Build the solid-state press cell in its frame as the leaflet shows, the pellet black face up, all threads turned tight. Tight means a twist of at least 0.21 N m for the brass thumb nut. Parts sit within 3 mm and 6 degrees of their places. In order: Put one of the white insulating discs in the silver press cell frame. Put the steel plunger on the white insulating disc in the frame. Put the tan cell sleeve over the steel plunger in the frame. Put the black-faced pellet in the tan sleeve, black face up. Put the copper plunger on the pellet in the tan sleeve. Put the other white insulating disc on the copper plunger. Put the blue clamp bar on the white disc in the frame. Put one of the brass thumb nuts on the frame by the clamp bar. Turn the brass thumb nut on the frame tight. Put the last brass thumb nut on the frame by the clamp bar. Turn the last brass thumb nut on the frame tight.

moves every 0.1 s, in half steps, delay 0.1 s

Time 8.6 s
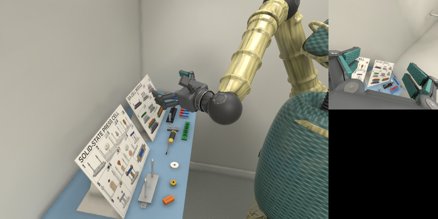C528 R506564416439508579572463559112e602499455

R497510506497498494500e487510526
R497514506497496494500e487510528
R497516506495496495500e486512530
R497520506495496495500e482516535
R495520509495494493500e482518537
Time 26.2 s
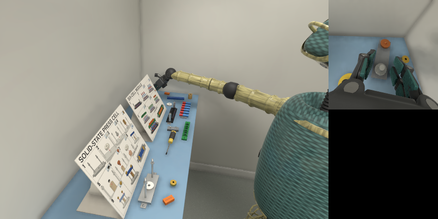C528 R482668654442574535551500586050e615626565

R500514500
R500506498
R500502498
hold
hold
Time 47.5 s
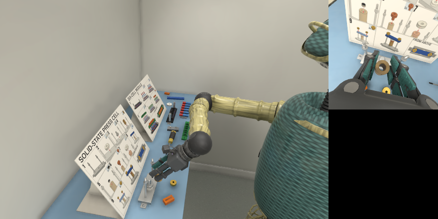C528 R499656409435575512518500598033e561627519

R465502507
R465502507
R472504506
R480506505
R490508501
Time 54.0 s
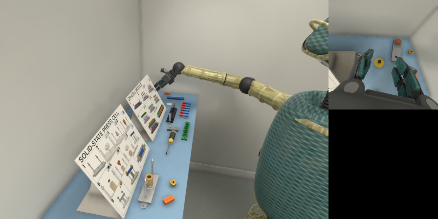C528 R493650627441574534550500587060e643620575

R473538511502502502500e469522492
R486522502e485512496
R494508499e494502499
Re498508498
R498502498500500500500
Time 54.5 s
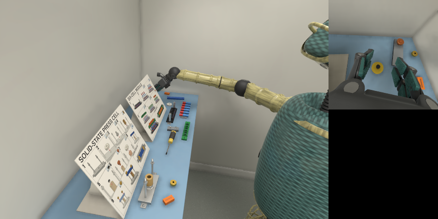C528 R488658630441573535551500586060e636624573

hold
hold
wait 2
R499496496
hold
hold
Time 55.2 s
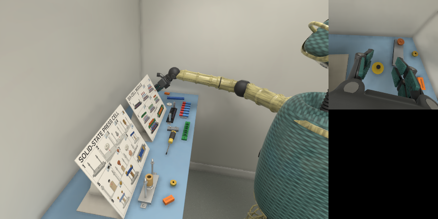C528 R487658630441573535551500586060e635625573

hold
R490516501500500500486
R480534503500500500470
R478548503
R486548502
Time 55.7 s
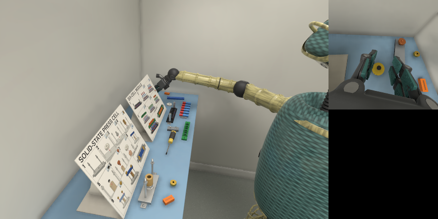C528 R485662630441573535551500586032e633626572

R494536501
R498524498
R500514498
R500508498
hold
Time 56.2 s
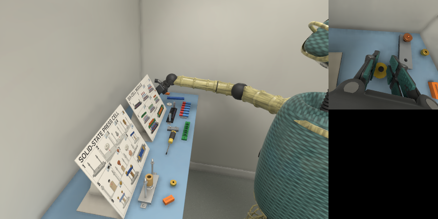C528 R483671630441573535551500586030e631630571

hold
hold
R500498500500500500483
hold
hold
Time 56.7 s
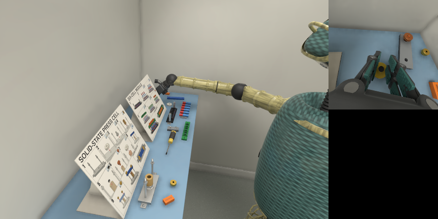C528 R484671631441573535551500586015e631630571

hold
R499486496
R503464496500500500497
R518442486
R540428469
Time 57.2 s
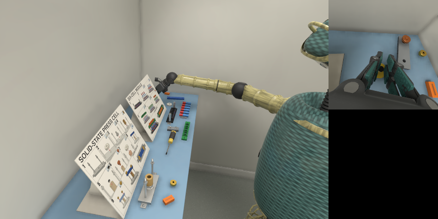C528 R484666630441573535551500586015e631628572

R561422454500498500500e573474523
R571424439500496498500e583482520
R571434424498494498500
R566442413498494500500
R560454400500494500500
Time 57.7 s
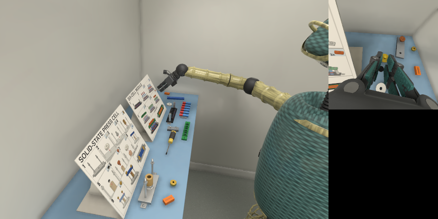C528 R501647614440573533548500587015e651622577

R550462389500494498500e551490506
R539474382498494498500
R529484377498494498500
R520488374500494498500
R516494373500494498500e498498500
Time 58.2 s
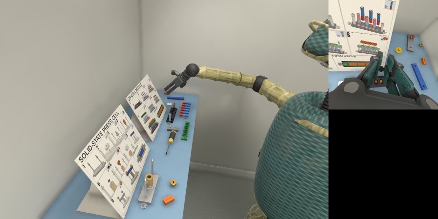C528 R512639583439573530544500590015e665618578

R510502372498494498500e488504500
R506504372498492500500e480504499
R504504370498492500500e471506498
R502506371500494498500e459506497
R500508371500494498500e451502496
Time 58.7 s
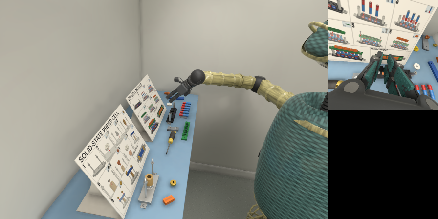C528 R515639549437573527539500592015e661619578

R498512371500492498500e443504493
R496510372498492500500e436506490
R496508372498494500500e428506487
R494510374500494498500e419506484
R494512374500492498500e415506479
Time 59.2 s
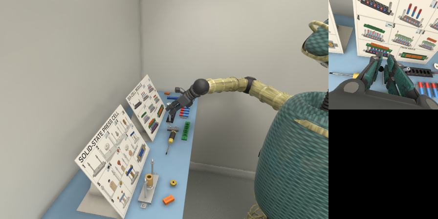C528 R514641514436573523534500594015e645620576

R494510374500492500500e410504473
R494508374500494500500e403504468
R492508372498494500500e398504461
R492508372498494500500e395502453
R492508374500494500500e392504445
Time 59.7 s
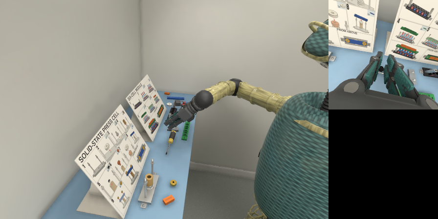C528 R512644479435573519528500596015e619621568

R492508374500494498500e391504439
R490508374500494498500e392502431
R488508375500494500500e396502425
R486510375500494500500e399502418
R486512375498494500500e404502411
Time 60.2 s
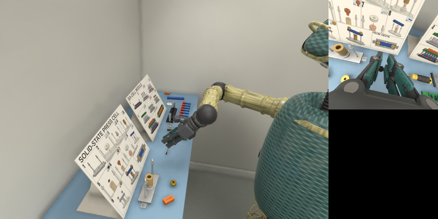C528 R509646445434574515523500597015e589622550

R481512379e409504407
R476514388500496500500e420508407
R471518403500496500500e435510418
R464522422e451512434
R465522446498498500500
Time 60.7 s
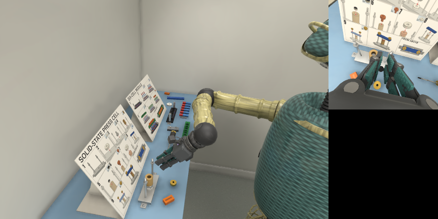C528 R503650414434574513520500598015e566623526

R470518474500498500500
R479512493
R488506502
R494502503
hold
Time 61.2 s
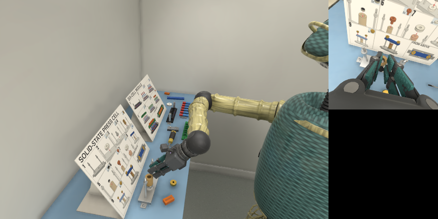C528 R496654409434574513519500598015e561625518

R500500500
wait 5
R500502502
hold
hold
hold
R482498504
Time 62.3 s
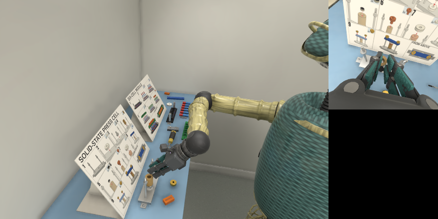C528 R496654410434574513519500598015e561625519

R467500506500498502500
R465504507
R474506505
R486506502
R496508501
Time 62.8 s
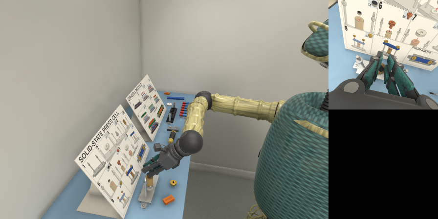C528 R490655411433573512518500598015e561625519

R500508500
R502506500
R502506500
R500506500
R500504500
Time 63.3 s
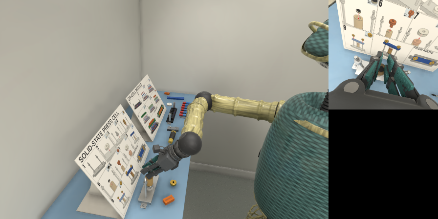C528 R489657411433573512518500598015e561626519

hold
hold
R500502500500500500508
hold
hold
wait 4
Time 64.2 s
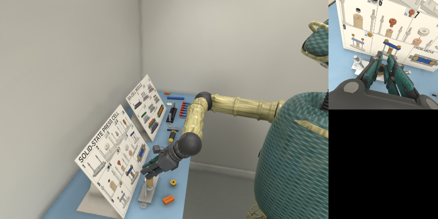C528 R489657411433573512518500598019e561626519

hold
R508494497
R522478495
R544458494
R564440494
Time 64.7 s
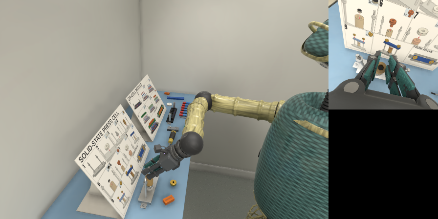C528 R491655410433573512518500598023e561625519

R576432492e499442506
R580432492e499410508
R570440493e502394504
R550456496e506398503
R528474496e506426501
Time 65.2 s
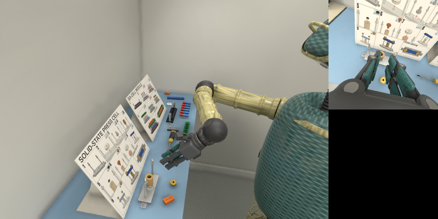C528 R510639409432573512518500598023e562607521

R512490498e504462499
Re502488502
hold
hold
B503500496
